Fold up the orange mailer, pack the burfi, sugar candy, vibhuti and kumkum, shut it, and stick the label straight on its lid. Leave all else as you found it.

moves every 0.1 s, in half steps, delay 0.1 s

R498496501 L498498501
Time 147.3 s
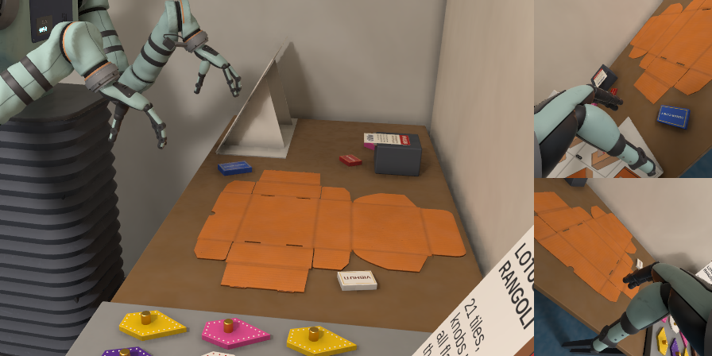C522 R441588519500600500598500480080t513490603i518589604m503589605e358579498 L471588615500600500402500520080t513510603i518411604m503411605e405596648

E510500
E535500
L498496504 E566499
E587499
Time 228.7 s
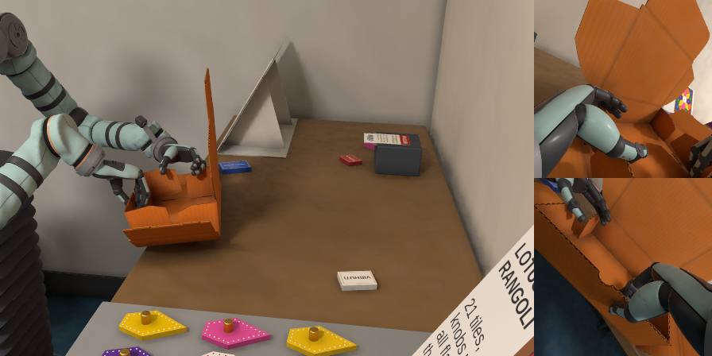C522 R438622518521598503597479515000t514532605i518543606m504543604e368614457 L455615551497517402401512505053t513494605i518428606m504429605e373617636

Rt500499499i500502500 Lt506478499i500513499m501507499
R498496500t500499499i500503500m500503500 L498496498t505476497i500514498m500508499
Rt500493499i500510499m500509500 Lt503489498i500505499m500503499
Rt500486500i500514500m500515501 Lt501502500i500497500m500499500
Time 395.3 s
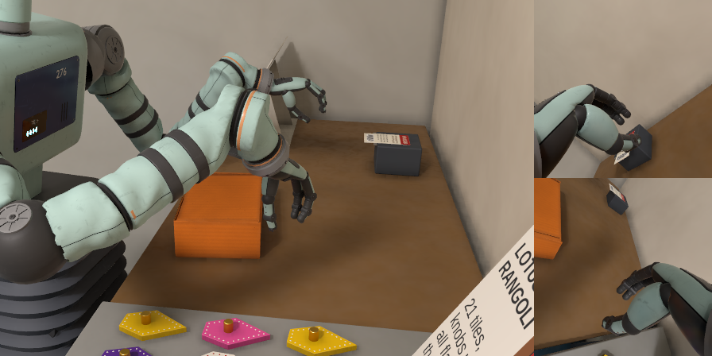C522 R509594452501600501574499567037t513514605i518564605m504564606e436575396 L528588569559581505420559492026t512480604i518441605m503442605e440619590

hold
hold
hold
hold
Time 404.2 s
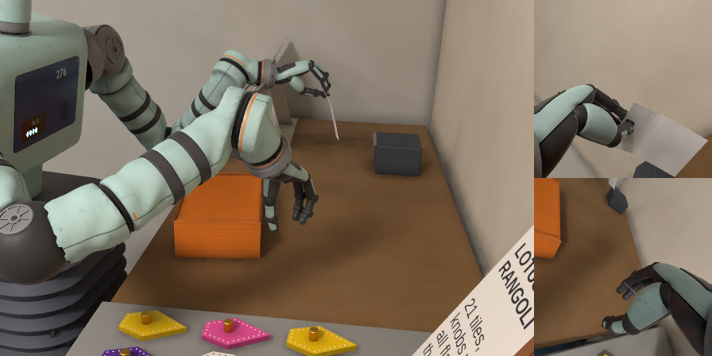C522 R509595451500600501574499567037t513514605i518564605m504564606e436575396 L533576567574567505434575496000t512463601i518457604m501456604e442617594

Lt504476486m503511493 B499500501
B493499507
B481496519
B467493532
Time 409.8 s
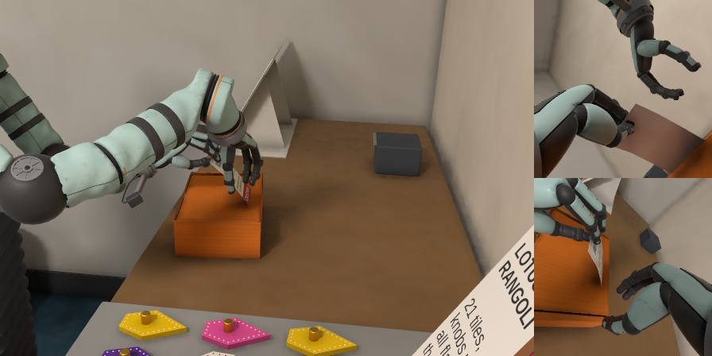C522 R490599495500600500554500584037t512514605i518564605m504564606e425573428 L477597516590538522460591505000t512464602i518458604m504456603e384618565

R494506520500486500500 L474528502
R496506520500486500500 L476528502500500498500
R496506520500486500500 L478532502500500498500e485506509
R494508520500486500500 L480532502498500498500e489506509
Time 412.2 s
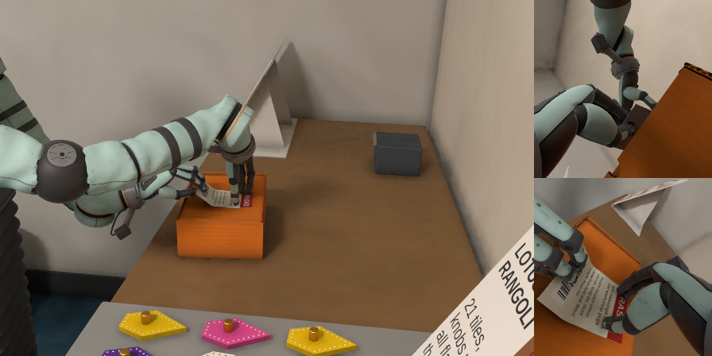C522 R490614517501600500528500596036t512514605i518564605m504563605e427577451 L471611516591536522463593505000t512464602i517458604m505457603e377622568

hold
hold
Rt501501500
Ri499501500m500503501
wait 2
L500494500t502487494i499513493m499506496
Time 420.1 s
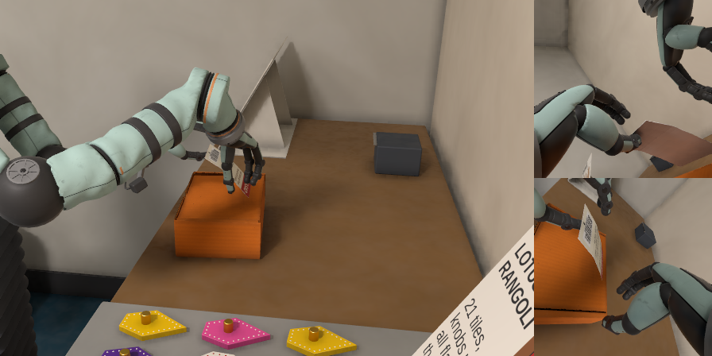C522 R491598493501600500560499580036t513514604i518563606m504564605e425574427 L475590517583542537462591480026t513481604i517441605m504441606e387615554

hold
hold
hold
hold
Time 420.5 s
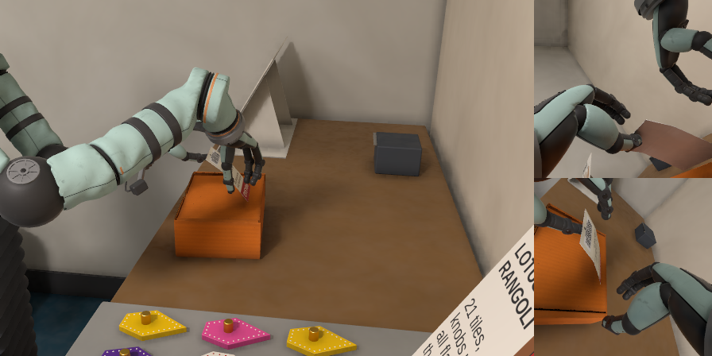C522 R491598493501600500560499580036t513514604i518564606m504564605e425574427 L475590516583542537462591480026t513480605i517441605m504441606e387614554

L498498504
hold
L496496504t500500499
hold
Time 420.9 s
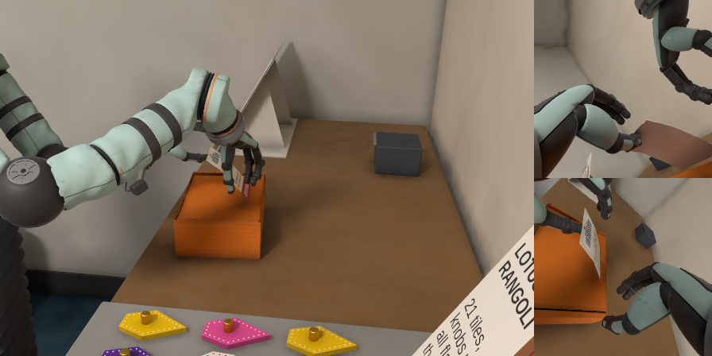C522 R491598493501600500560499580036t513514604i518564606m504564605e425574427 L475590517583542537462591480026t513480605i517441605m504441606e387615554

Lt499500499
hold
hold
hold
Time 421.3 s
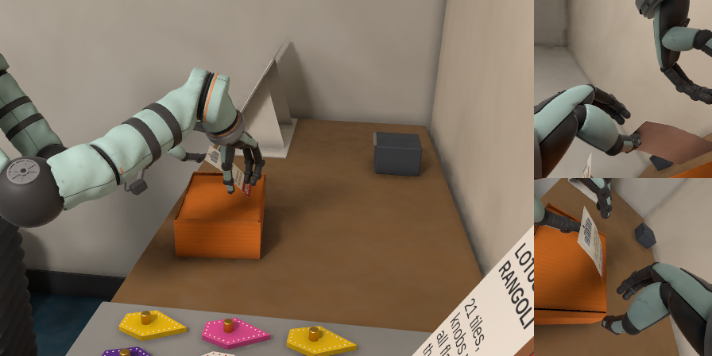C522 R491598493501600500560499580036t513514604i518564606m504564605e425574427 L475590517583542537462590480026t512480604i517441605m504441606e387615554

Lt500501501
hold
hold
hold
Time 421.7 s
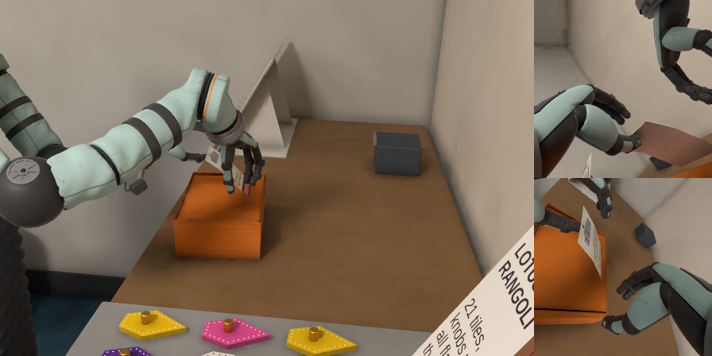C522 R491598493501600500560499580036t513514604i518564606m504564605e425574427 L475590517583542537462591480027t512481605i517441605m504441606e387615554

Lt501499500
hold
L500498502
L502500500e510494503
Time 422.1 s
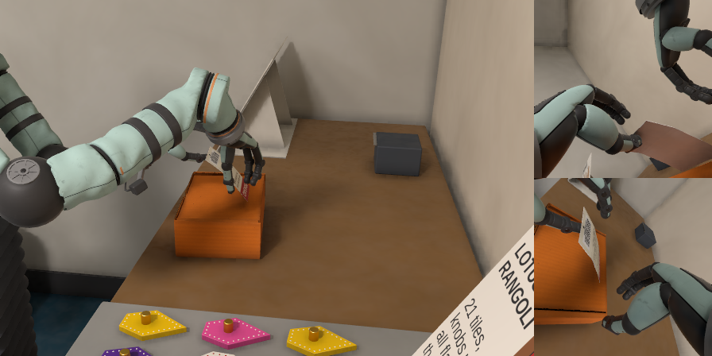C522 R491598493501600500560499580036t513514604i518564606m504564605e425574427 L475590517583542537462591480027t513481605i517441605m504441606e387615554

L502500500e513490507
L502500500e513492507
L502500500e510494503
L502500500e506496501
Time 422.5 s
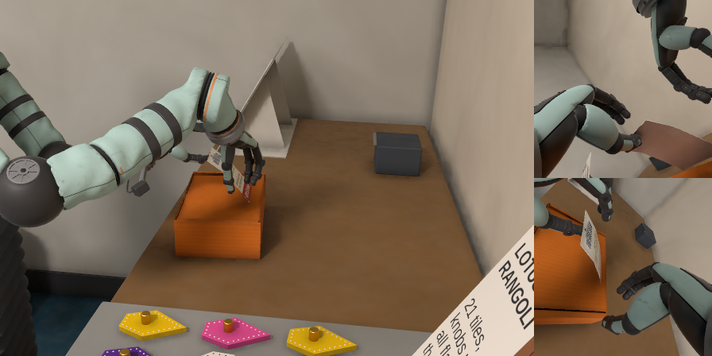C522 R491598493501600500560499580036t513514604i518564606m504564605e425574427 L476590517583542537462591480026t513481605i517441605m504441606e389613555

R497500508500496500500 L500502502
R497504514500490500500 L496508502
R494506520500486500500 L490514501t500499499
R494506520500486500500 L482518502498500496500
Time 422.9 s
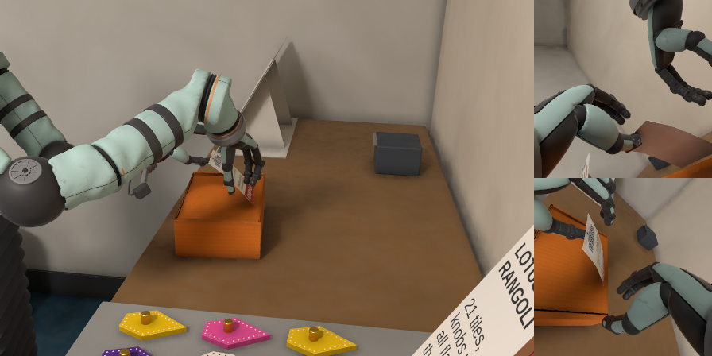C522 R491599494500600501557499582036t513514604i518564606m504564605e425574428 L477592516583542537462591480026t513481605i517441605m504441606e389613555

R496506520500488500500 L476522504499500494500
R496506520500488500500 L476524502501500494500
R496506520500486500500 L480524502501500494500
R496506520500486500500 L482526502501500494500
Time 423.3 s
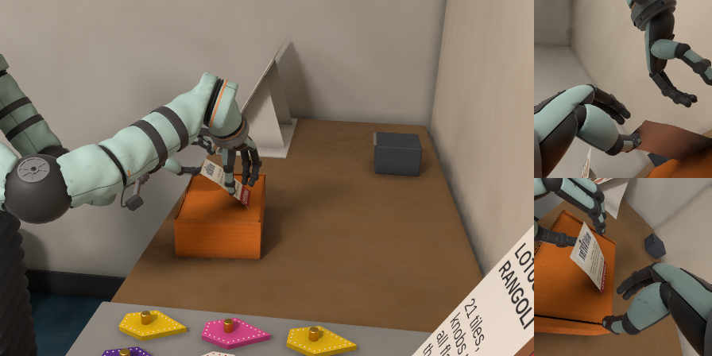C522 R490601498500600501549499587036t513514604i518564606m504564605e426575432 L472597516584540536465592480025t513480604i517441605m504441606e385616556

R496506520498486500500 L484526503501500494500t500501501
R494506520498486498500 L486526503498500496500
R495502514500492498500 L488528501498500496500
L490530501501500494500
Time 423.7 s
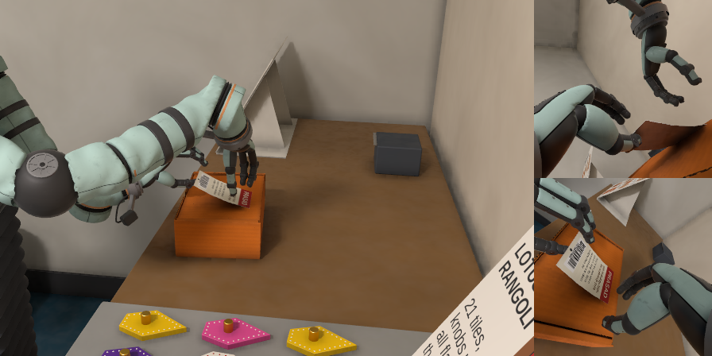C522 R490603502500600500539500592036t513514604i518564606m504564605e427575437 L469603517586536536469593480026t513481604i517441605m504441606e381619558

L492518501
R498498500 L496506502
Lt499500500
hold
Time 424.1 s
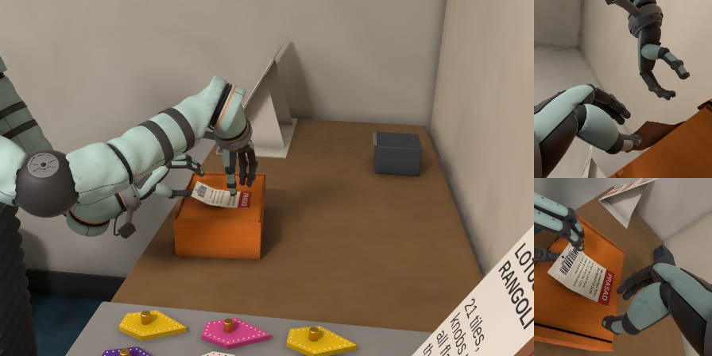C522 R490603503500600500538500592036t513514604i518564606m504564605e427575437 L468608517587534536472594480026t513481605i517441605m504441606e379620558

hold
R498502524500496500500
R498510546500492500500
R499512554500492500500
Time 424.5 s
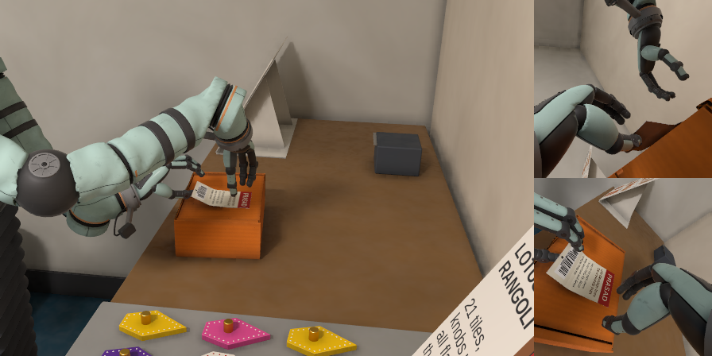C522 R490604505500600501537499593036t513514604i518564606m504564605e427575439 L468608517587534536472594480026t512481605i517441605m504441606e379620558

R499516552500494500500
R499528538500494498500
R496538522500492498500
R497534508 Lt500499499
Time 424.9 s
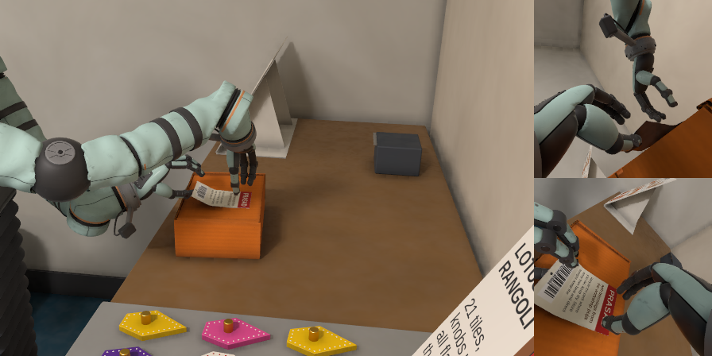C522 R490609515500600500532500595036t513514604i518564606m504564605e427575449 L468608517587534536472594480027t513481605i517441605m504441606e379620557

R496522502
R490510501
R482508500i500501500
R478508500
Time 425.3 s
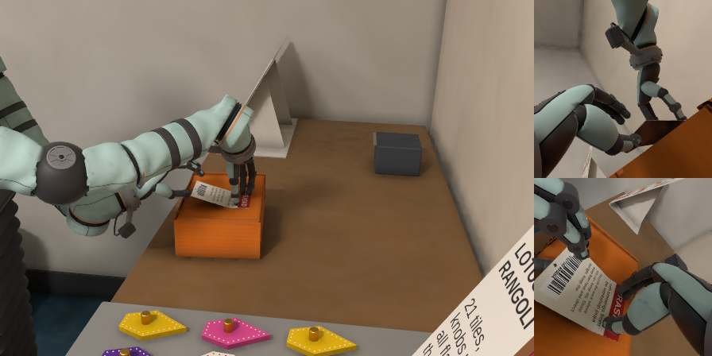C522 R490614516501600501530499596036t512514604i517563605m504564605e427577450 L468608517587534536472594480026t513480604i517441605m504441606e379620558

R478508500
R478506500 Lt500501501
R478506500i501500500m500501501 L496496500
R484506499 L488496501e502500504
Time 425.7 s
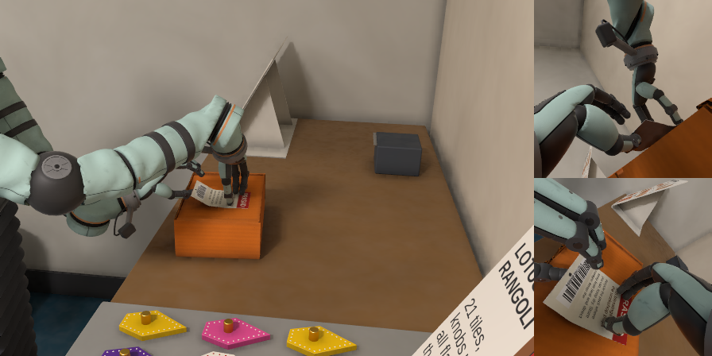C522 R486614517501600501530499596036t510515604i517564605m504564605e426580447 L468608517587534536472594480026t513480604i517441605m504441606e379620558

Rt504500501 L480494502
L476494502
L474494500t499496499
Rt500501500m499502501 L470492499
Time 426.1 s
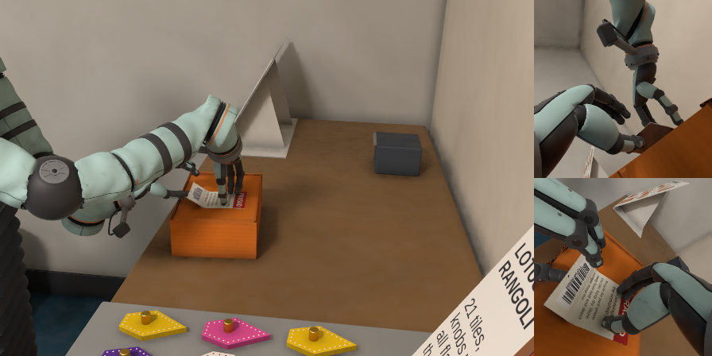C522 R484614517501600501530499596037t514514605i518564605m504563605e425581446 L465608517587534536472594480030t514484605i517441605m504441606e378621559

Rt498501500m499503501 L464492501t498494499
Rt496502500 L460492500t497493498
Rt495502499i499500500 L460490502t496492498
Rm500503501 L460490502t496493498
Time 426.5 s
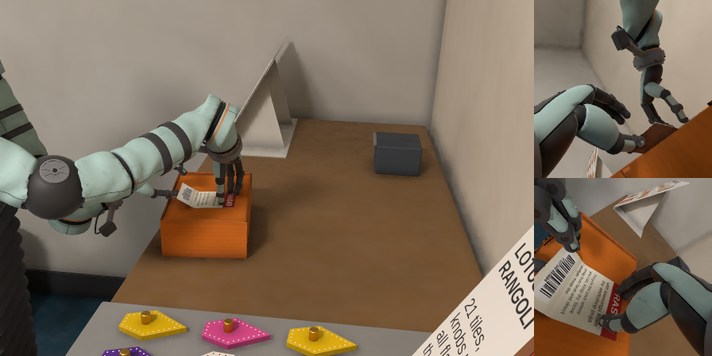C522 R484614517500600501530499596037t517514605i518564605m503563605e425580446 L459608517587534536472594480030t515484605i517441605m504441606e374623560

Rt495502499 L468496501t499500500
L482496500t501502501
Rt498500500
hold
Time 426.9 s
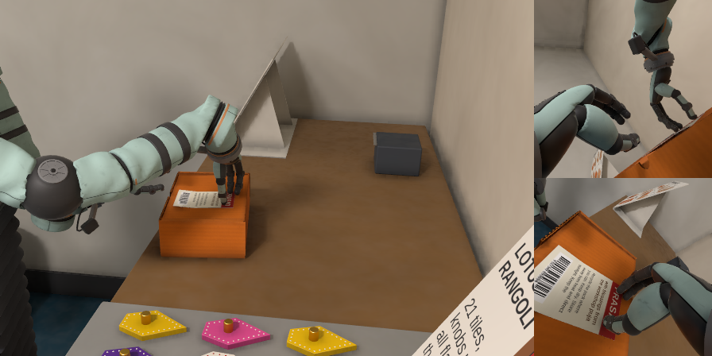C522 R484614517501600501530499596036t512516604i518564605m503564605e425581446 L451607517587534536471594480025t512479604i517441605m504441606e370625561

hold
hold
Rt498499501
Rm501503501 L502498500
Rt499499501
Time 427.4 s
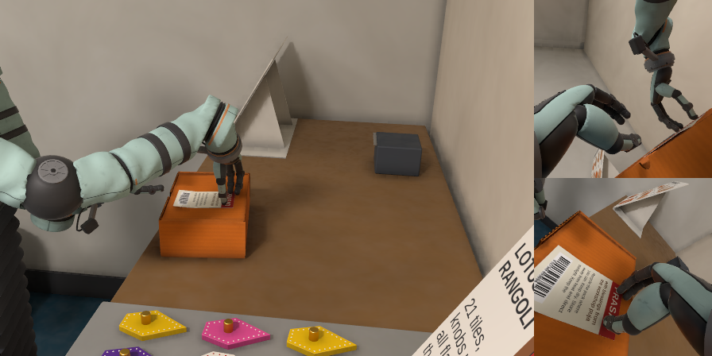C522 R484614517501600501530499596035t512516604i518564605m503564605e425581446 L452606517587534536472594480026t513480605i517441605m504441606e370625561

Rt499498500 L500498500
hold
hold
R508508499t499498500 L502480542e507500537
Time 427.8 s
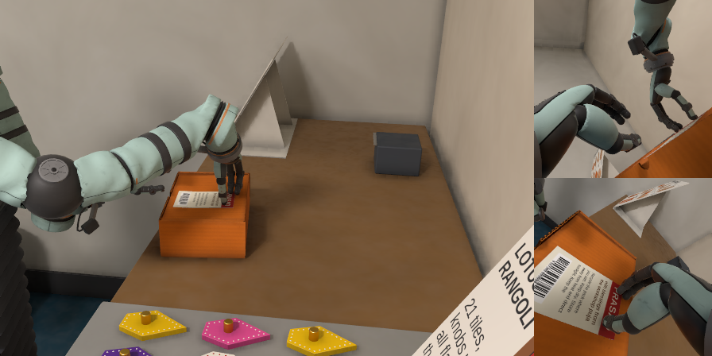C522 R484614517500600501530499595036t512516604i517564605m504564605e425580446 L452607517587534536472594480026t513480605i517441605m504441606e370625561

R518508500t499497500 L505464583e506498573
R524508500m499503501 L507460597e501496580
R524508498 L507460597e497492578
R524508496t497499500 L507460597e495488576
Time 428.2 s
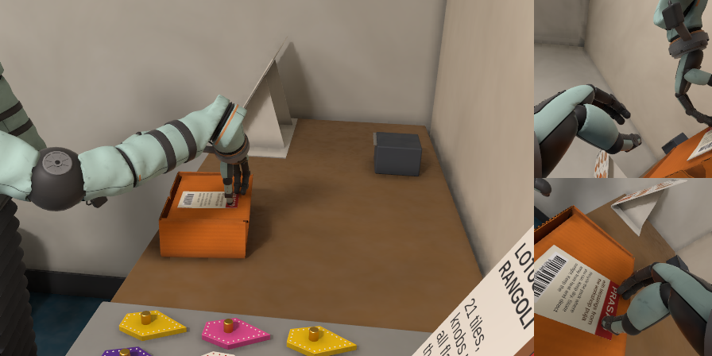C522 R488614517500600501529499596037t513513604i517563605m504564605e426579449 L453600534587534536471594480026t513480605i517441605m504441606e370624574

R522508496 L508458595500498498500e493484576
R514508497i500501500 L508458595e491480574
Rt495502500 L506462589e488478567
Rt494502500 L503476553e492486539
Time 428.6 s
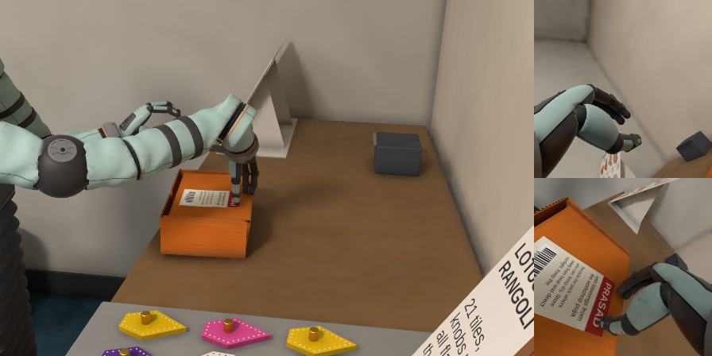C522 R491614517500600500530500596040t515512604i517564605m503565606e427576453 L454591556587534536472594480026t513480605i517441605m504441606e368621591

Rt494503500 L501490516
Rt493504500m499501500
Rt493505500
hold
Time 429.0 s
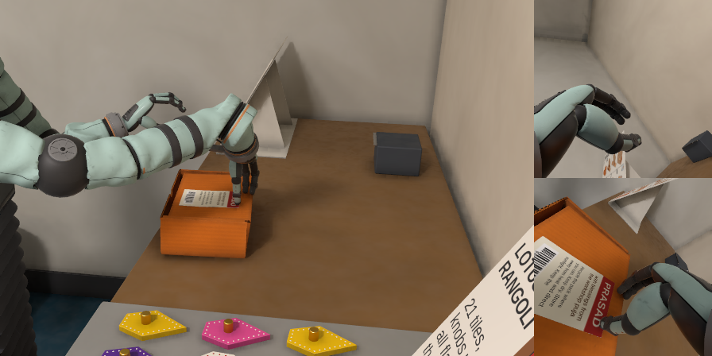C522 R491614517500600500530500595040t515512605i517564605m503566606e427575453 L455589560587534536472594480026t513480605i517441605m504441606e367619597

Rt493505499
Rt493505499 L502500498
Rt493505499m501500500
Rt494505499m501499500 L502500498
hold
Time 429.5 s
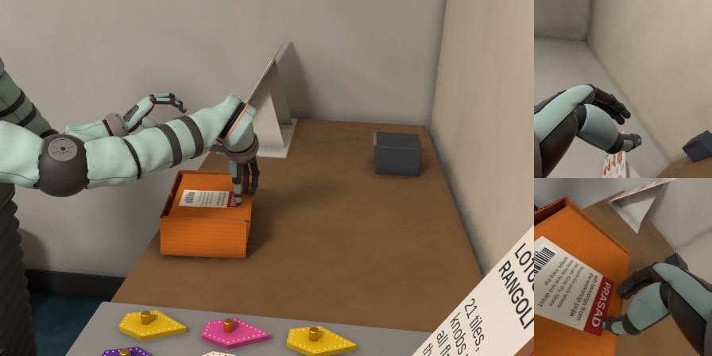C522 R491614517500600500530500595039t513513605i517564605m503566605e427575453 L455589560587534537472594480026t513480605i517441605m504441606e367619596

Rt495505499
hold
R498508496m500499500
R494508495t503499501
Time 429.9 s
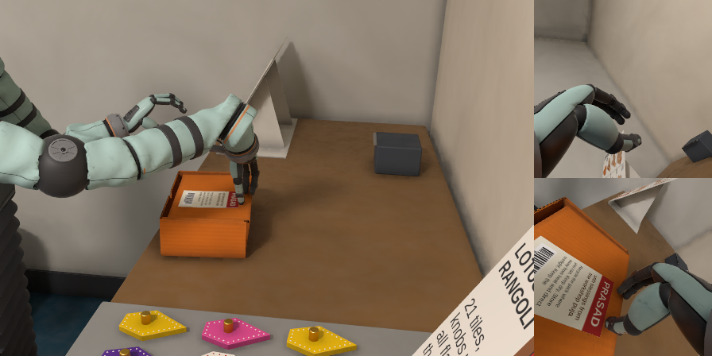C522 R492614517500600500530499596034t508517604i518564605m504565605e427576453 L455589560587534537472594480026t513480605i517441605m504441606e367619596

R490508495t505497501m499499501
R488506495t506496501
R486508497t507495501
R486508497t506495501
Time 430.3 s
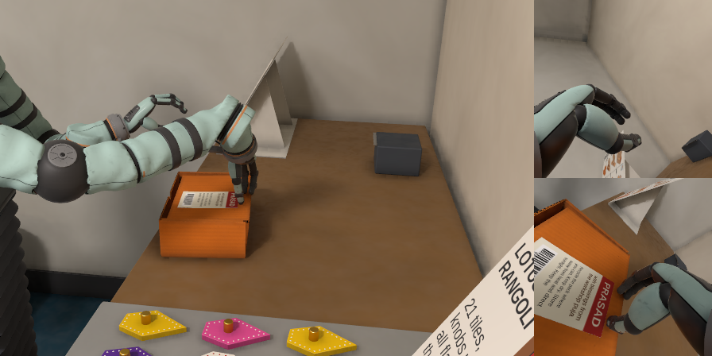C522 R491614517501600501530499596034t509517604i517564605m503565605e427577451 L455589560587534537472594480026t513480605i517441605m504441606e367619596

hold
R494508495t505496500
R494504495t506496500m501501501
R494498495
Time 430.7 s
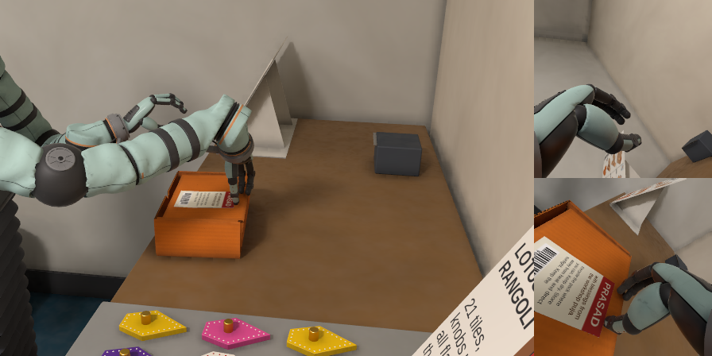C522 R489614517501600501529499596035t511516604i517564605m503563605e427578450 L455589560587534537472594480026t513480605i517441605m504441606e367619596

R496490498
R498484498m500502501
R492482499500508500500t498501500i500499500m500499500
R480484498500520500500t497510499i500495499m500496498
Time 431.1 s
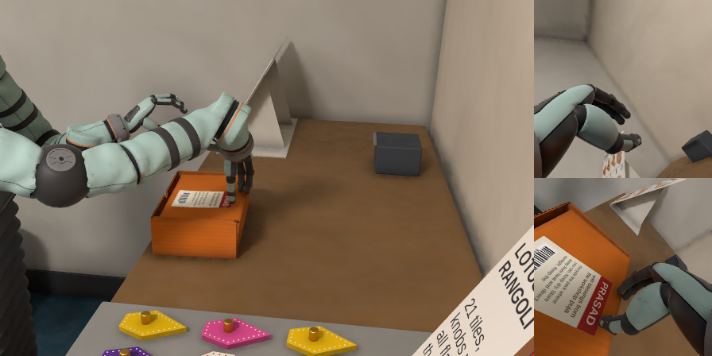C522 R489613517500600500529499596039t517512604i517564605m504564606e427577450 L455589560587534537472594480026t513480605i517441605m504441606e367619596

R474486498500530500500t496503500i500498500m500496499
R476488500502534500500t498504500i500497500
R480492500502534500500t500508499i500495500m500497500
R480492500500534498500t500501500i500499500m500499500 L498498500
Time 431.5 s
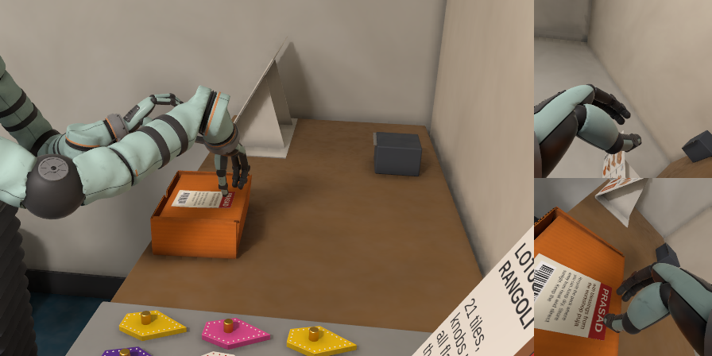C522 R485610517501600501548499588031t513517604i517561605m504560605e426580443 L455589560587534537472594480026t513480605i517441605m504441606e367619596

R480492500500534498500t500503500i500496500m500496500
R478492500502534500500t500502500i500498500m500499500
R478494500502536500500t501513497i500491498m500496499
R478494500500536500500t499500500i500499500m499499500
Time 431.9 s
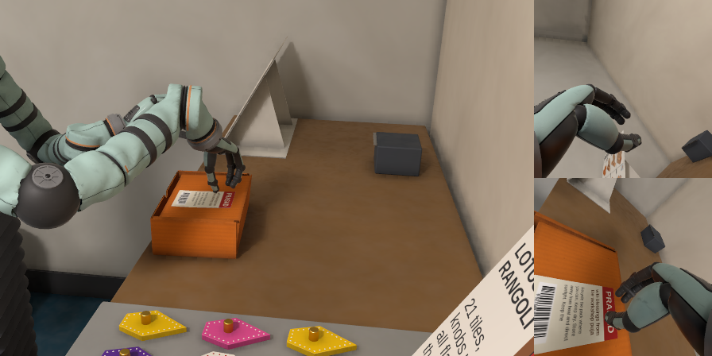C522 R481609517502600501569498572022t513522604i517557605m504557605e425581439 L455589560587534537472594480026t513480605i517441605m504441606e367619596

R478496500500534500500t499501501i500498501m499496501
R478498500500534498500t499499502i500499501m500497501
R478498500500534498500i500496501m500496501
R480498500502534500500t500504500i500495500m500495500
